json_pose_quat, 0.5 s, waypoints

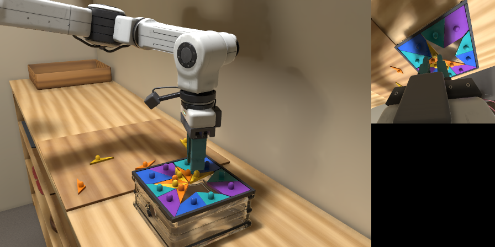R 759 -260 121, 0 1 -100, -34 -94 -1, 22. Base. Camera 422 -757 440, 49 79 -37, 85 -52 2
{"arm": {"position": [0.759, -0.260, 0.121], "rotation": [0.004, -0.985, 0.172, -0.002], "gripper": 0.022}, "base": [0.000, 0.000, 0.000]}

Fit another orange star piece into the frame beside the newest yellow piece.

{"arm": {"position": [0.645, -0.143, 0.123], "rotation": [0.001, -0.994, 0.110, -0.002]}}
